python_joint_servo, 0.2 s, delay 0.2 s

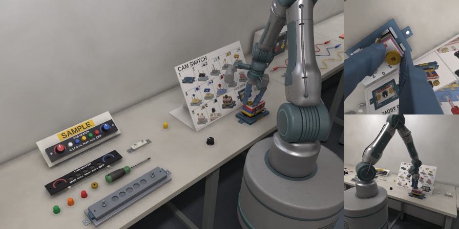R joints 27 28 124 16 27 -2, 442 -173 91, 8 10 -99, 63 77 13, 29. Torso joints 169. Base. Camera -475 775 956, 69 -42 -59, -52 -86 0
arm.servo_j([0.466, 0.496, 2.166, 0.281, 0.465, -0.034])
arm.gripper.move(0.029)
torso.move(0.169)
base.move(0.000, 0.000, 0.000)

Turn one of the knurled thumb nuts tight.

arm.servo_j([0.468, 0.498, 2.162, 0.284, 0.477, -0.100])
